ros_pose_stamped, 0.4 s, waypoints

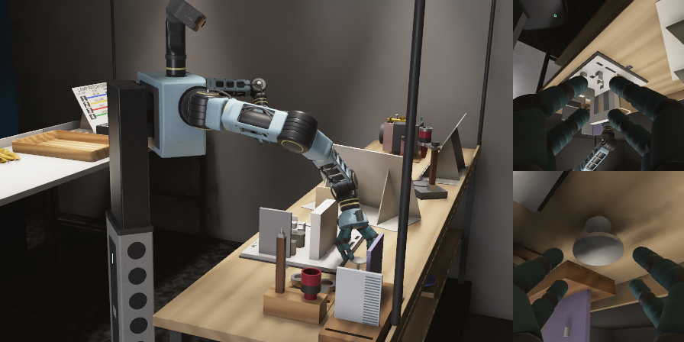R 479 -437 33, 0 -50 -86, 100 -1 0, 63, tips 18 -40 131, 19 40 131, -19 40 131, -19 -40 131. L 493 289 234, -6 -58 -81, 99 -11 0, 19, tips 19 17 131, 19 -18 131, -19 -17 131, -19 17 131. Base. Camera -507 -1963 743, 38 89 -25, 92 -39 2
right_pose: {position: {x: 0.4794, y: -0.4369, z: 0.0326}, orientation: {x: 0.687, y: 0.679, z: -0.184, w: 0.183}}
right_gripper: {position: 0.0634}
right_thumb: {thumb_x: 0.0182, thumb_y: -0.0401, thumb_z: 0.1306}
right_index: {index_x: 0.0186, index_y: 0.0395, index_z: 0.1308}
right_middle: {middle_x: -0.0186, middle_y: 0.0401, middle_z: 0.1312}
right_ring: {ring_x: -0.0186, ring_y: -0.0401, ring_z: 0.1309}
left_pose: {position: {x: 0.4928, y: 0.2889, z: 0.2344}, orientation: {x: 0.710, y: 0.634, z: -0.228, w: 0.206}}
left_gripper: {position: 0.0187}
left_thumb: {thumb_x: 0.0187, thumb_y: 0.0174, thumb_z: 0.1306}
left_index: {index_x: 0.0186, index_y: -0.0176, index_z: 0.1311}
left_middle: {middle_x: -0.0186, middle_y: -0.0167, middle_z: 0.1311}
left_ring: {ring_x: -0.0186, ring_y: 0.0174, ring_z: 0.1306}
base: {forward: 0.0000, left: 0.0000, turn_left: 0.000}

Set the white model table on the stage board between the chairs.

right_pose: {position: {x: 0.4791, y: -0.4411, z: 0.0249}, orientation: {x: 0.689, y: 0.676, z: -0.187, w: 0.183}}
right_gripper: {position: 0.0633}
right_thumb: {thumb_x: 0.0182, thumb_y: -0.0402, thumb_z: 0.1306}
right_index: {index_x: 0.0186, index_y: 0.0398, index_z: 0.1308}
right_middle: {middle_x: -0.0186, middle_y: 0.0405, middle_z: 0.1312}
right_ring: {ring_x: -0.0186, ring_y: -0.0404, ring_z: 0.1309}
left_pose: {position: {x: 0.4924, y: 0.2891, z: 0.2342}, orientation: {x: 0.710, y: 0.634, z: -0.229, w: 0.206}}
left_gripper: {position: 0.0191}
left_index: {index_x: 0.0186, index_y: -0.0183, index_z: 0.1312}
left_middle: {middle_x: -0.0186, middle_y: -0.0176, middle_z: 0.1311}
left_ring: {ring_x: -0.0186, ring_y: 0.0179, ring_z: 0.1306}
